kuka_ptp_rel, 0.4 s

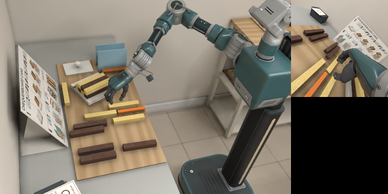R joints 107 54 -122 104 55 -35 55, 620 -184 105, 16 3 -99, 95 27 16, 39, tips 15 20 124, 24 74 125, 6 74 125, -10 40 66, -22 40 59. Torso joints 638. Base. Camera 907 832 1128, -29 -67 -68, -95 31 10

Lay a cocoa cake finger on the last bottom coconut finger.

PTP_REL {A1 -0.39, A2 -6.44, A3 -0.97, A4 -5.63, A5 23.97, A6 7.63, A7 -30.21}
